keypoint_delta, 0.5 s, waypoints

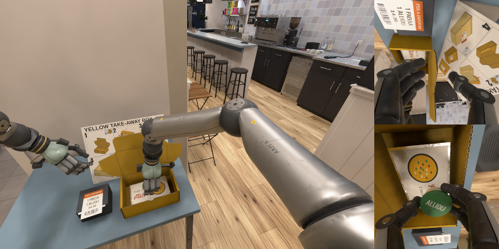R -163 623 441, -16 98 -7, 33 -1 -94, 48, tips 0 -35 145, 23 16 146, 0 31 146, -23 26 146. L -415 490 460, 47 82 32, -41 -13 90, 42, tips 0 31 145, 23 -29 146, 0 -29 146, -23 -29 146. Base. Camera 732, 0 56 83, 100 0 0

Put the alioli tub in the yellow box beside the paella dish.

R495546514504500485495500513t500506499i500498499m500497499r500496499 L500500500501501496498500504t500500500i500501500m500501500r500500500 B500500500
